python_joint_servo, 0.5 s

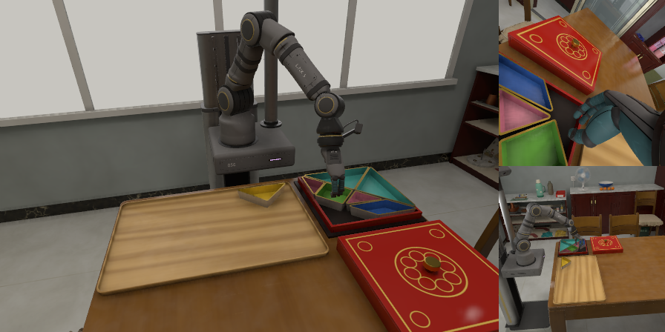R joints -28 23 1 106 -28 34 66, 475 193 877, -19 10 -98, 94 -26 -21, 17, tips 13 24 104, 20 54 105, 5 53 105. Torso joints 503. Base. Camera 1102 -145 1324, -87 15 -48, 19 98 -4
arm.servo_j([-0.481, 0.399, 0.017, 1.853, -0.494, 0.601, 1.156])
arm.gripper.move(0.017)
arm.move_thumb(0.013, 0.024, 0.104)
arm.move_index(0.020, 0.054, 0.105)
arm.move_middle(0.005, 0.053, 0.105)
torso.move(0.503)
base.move(0.000, 0.000, 0.000)

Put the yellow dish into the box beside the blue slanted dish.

arm.servo_j([-0.182, 0.230, 0.190, 2.105, -0.316, 0.382, 0.492])
arm.move_thumb(0.013, 0.025, 0.104)
arm.move_index(0.021, 0.054, 0.105)
base.move(0.000, 0.000, -0.001)
